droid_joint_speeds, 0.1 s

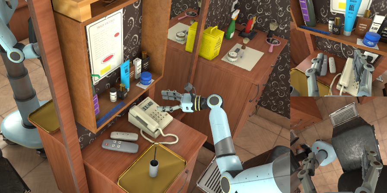R joints 25 9 90 23 -110 161, 513 -248 135, 9 23 -97, 42 -89 -17, 104. L joints 19 10 96 124 75 63, 554 500 278, 41 88 -25, 91 -41 6, 72. Torso joints 624. Camera -268 721 1067, 73 -13 -67, -14 -99 4

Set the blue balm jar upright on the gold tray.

[0.00, 0.00, -0.01, 0.00, 0.00, 0.00, 0.00, 0.74, 0.06, -0.68, 0.63, -0.08, -0.51, 0.31, 0.000]
